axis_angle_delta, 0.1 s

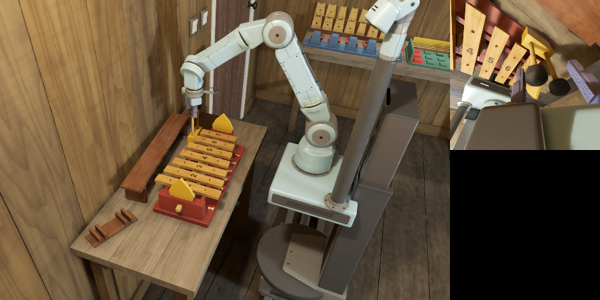R 543 93 212, 0 0 -100, 74 -67 0, 62. Base. Camera 48 1176 979, 25 -74 -62, -93 -35 5

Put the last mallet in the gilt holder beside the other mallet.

position: -0.1 0.2 0.0
